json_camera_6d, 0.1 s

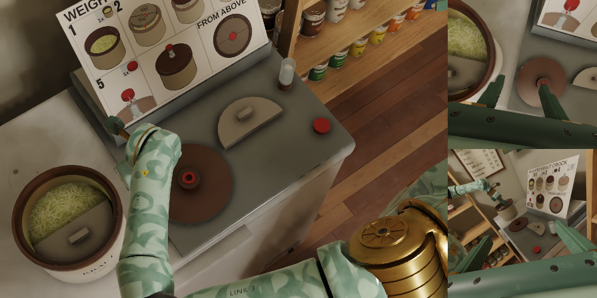R 435 -233 1162, -97 21 12, -10 -81 58, 110. L -152 39 1168, -19 17 97, 81 -53 26, 61. Base. Camera 2133, 2 -41 -91
{"right": {"position": [0.435, -0.233, 1.162], "rotation": [-0.214, -0.548, -0.809, -0.104, -0.811, 0.576], "gripper": 0.110}, "left": {"position": [-0.152, 0.039, 1.168], "rotation": [-0.558, -0.829, 0.034, 0.806, -0.533, 0.257], "gripper": 0.061}, "base": [0.000, 0.000, 0.000]}

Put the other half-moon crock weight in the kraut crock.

{"right": {"position": [0.435, -0.234, 1.163], "rotation": [-0.214, -0.548, -0.809, -0.103, -0.811, 0.576], "gripper": 0.110}, "left": {"position": [-0.112, 0.010, 1.192], "rotation": [-0.532, -0.845, -0.055, 0.812, -0.528, 0.250], "gripper": 0.064}, "base": [0.000, 0.000, 0.000]}
